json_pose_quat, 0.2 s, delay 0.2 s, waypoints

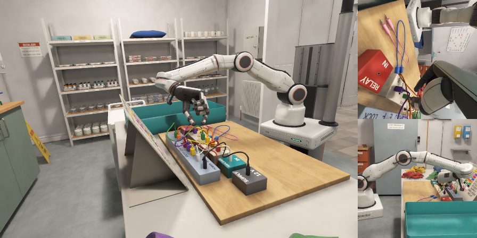R 663 -104 123, 38 68 -62, -86 51 2, 6, tips 21 47 177, 22 86 178, 9 62 105, -14 57 94, -30 56 85. Base. Camera 1194 536 388, -53 -80 -29, -82 57 -6
{"arm": {"position": [0.663, -0.104, 0.123], "rotation": [0.371, -0.444, 0.784, 0.224], "gripper": 0.006, "thumb": [0.021, 0.047, 0.177], "index": [0.022, 0.086, 0.178], "middle": [0.009, 0.062, 0.105], "ring": [-0.014, 0.057, 0.094], "little": [-0.030, 0.056, 0.085]}, "base": [0.000, 0.000, 0.000]}

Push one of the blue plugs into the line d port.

{"arm": {"position": [0.666, -0.088, 0.126], "rotation": [0.391, -0.372, 0.800, 0.263], "gripper": 0.007, "thumb": [0.021, 0.046, 0.177]}, "base": [0.001, -0.001, 0.000]}
